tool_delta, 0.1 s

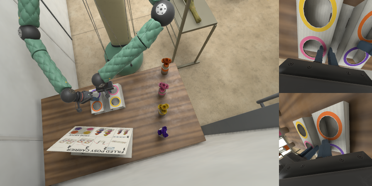R -376 988 285, 53 84 11, -82 54 -18, 0. L -300 1005 349, 0 100 0, -98 0 -21, 16. Base. Camera 1059, -7 95 31, 100 7 0

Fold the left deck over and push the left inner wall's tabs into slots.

R499504504499499500501 L500496504500500501494 B500500500
